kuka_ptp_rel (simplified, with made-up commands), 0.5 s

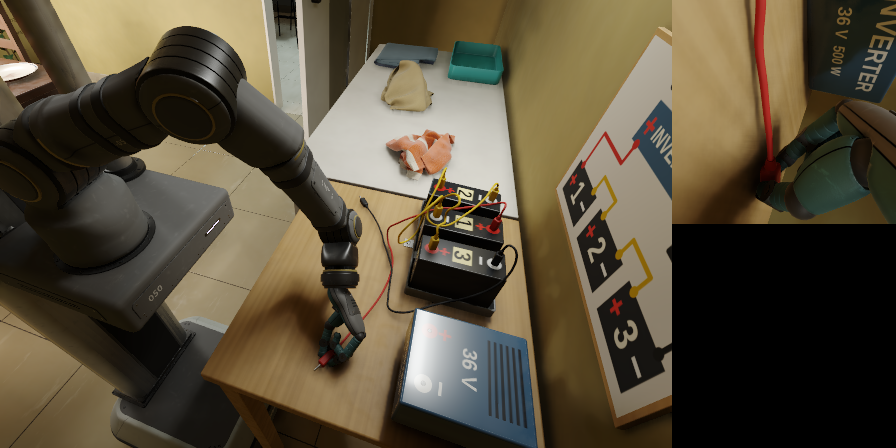R joints -8 59 17 100 -85 73 94, 457 -11 11, -33 -67 -67, 90 -44 0, 2, tips 13 28 104, 14 49 105, 5 36 60. Torso joints 581. Base. Camera 532 -217 545, -22 67 -71, 95 32 2

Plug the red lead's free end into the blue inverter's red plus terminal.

PTP_REL {A1 7.70, A2 -18.21, A3 4.51, A4 11.24, A5 3.23, A6 -10.48, A7 -1.88}
GRIP(0.0)
SET_thumb({thumb_x 1.0, thumb_y 7.7, thumb_z -2.3})
SET_index({index_x 1.8, index_y -8.4, index_z -3.1})
SET_middle({middle_x 0.1, middle_y 0.3, middle_z -4.3})
